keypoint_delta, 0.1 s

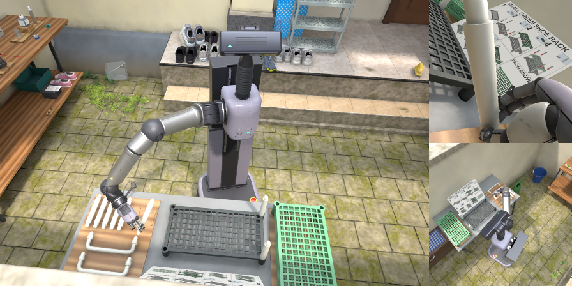R -284 1109 545, 31 93 -22, 54 -36 -76, 17, tips 13 25 105, 20 55 105, 6 54 106, -8 35 48. Base. Camera 1196, 1 74 67, 100 -2 0

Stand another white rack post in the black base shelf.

R511490478534488503511500522t501509498i499496499m500495499r500500500 B500500500
